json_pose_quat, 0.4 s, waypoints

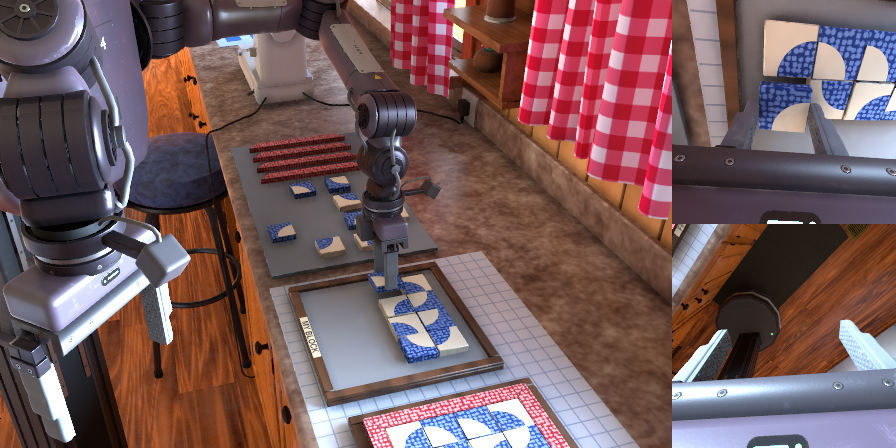R 468 -336 361, 0 0 -100, 0 -100 0, 110. L 462 273 57, 8 -9 -99, 66 -75 12, 49. Base. Camera 826 -625 762, -39 76 -53, 90 44 -2
{"right": {"position": [0.468, -0.336, 0.361], "rotation": [0.000, -1.000, 0.000, 0.001], "gripper": 0.110}, "left": {"position": [0.462, 0.273, 0.057], "rotation": [0.054, 0.934, 0.352, 0.022], "gripper": 0.049}, "base": [0.000, 0.000, 0.000]}

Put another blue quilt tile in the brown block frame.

{"left": {"position": [0.461, 0.273, 0.052], "gripper": 0.043}}
